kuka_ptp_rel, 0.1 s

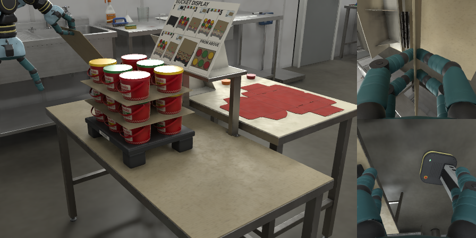R joints 88 82 -62 126 -74 111 37, 345 -316 390, -1 0 -100, -98 -18 1, 112, tips 18 -66 131, 19 66 132, -19 66 131, -19 -66 131. L joints 94 78 -74 113 65 -81 51, 545 397 425, 64 21 -74, -71 -22 -67, 0, tips 19 5 130, 19 -7 131, -19 -6 131, -19 5 130. Torso joints 714. Base. Camera 452 -1355 675, 30 88 -37, 95 -32 -1

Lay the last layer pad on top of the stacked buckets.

L: PTP_REL {A1 -1.20, A2 1.82, A3 -0.51, A4 3.74, A5 -5.25, A6 2.59, A7 3.93}
